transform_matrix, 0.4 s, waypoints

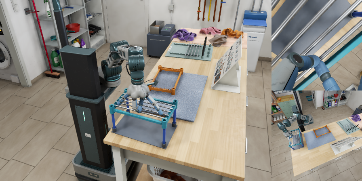R -365 -465 1062, -2 -3 -100, -100 8 2, 0, tips 0 -5 157, 116 0 144, 0 6 155, -117 0 144. Base. Camera -1268 -827 1812, 77 32 -55, 36 -93 -4
matrix: -0.076 -0.997 -0.022 -0.365 -0.997 0.077 -0.027 -0.465 0.028 0.019 -0.999 1.062; gripper: 0.000; thumb: 0.000 -0.005 0.157; index: 0.116 0.000 0.144; middle: 0.000 0.006 0.155; ring: -0.117 0.000 0.144
base: 0.000 0.000 0.000

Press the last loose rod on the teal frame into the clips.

matrix: -0.078 -0.997 0.001 -0.369 -0.997 0.078 -0.002 -0.470 0.002 -0.002 -1.000 1.056; gripper: 0.031; thumb: 0.000 -0.026 0.158; index: 0.123 0.000 0.139; middle: 0.000 0.027 0.157; ring: -0.123 0.000 0.138
